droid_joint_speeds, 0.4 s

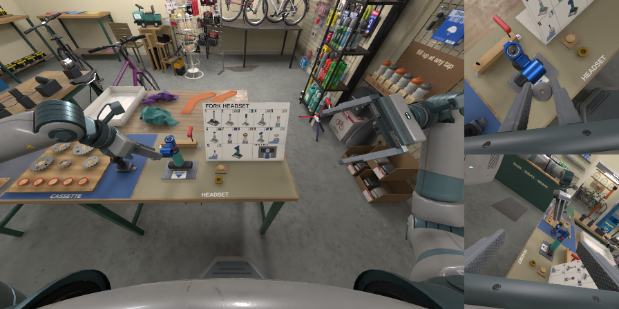R joints 25 45 13 115 130 -97 116, 431 -273 390, -9 96 -27, 89 19 40, 128. L joints 72 75 -69 139 -105 69 28, 497 284 241, 40 -30 -87, -60 -80 0, 35. Torso joints 802. Base. Head 0 50. Camera 130 0 673, 64 0 -77, 0 -100 0

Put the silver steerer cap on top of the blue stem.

[-0.01, 0.00, 0.01, 0.01, 0.00, 0.00, 0.00, 0.00, 0.02, -0.39, 0.01, -0.48, -0.13, 0.11, 0.04, 0.82, 0.001, 0.000, 0.000, 0.000, 0.00, 0.00]
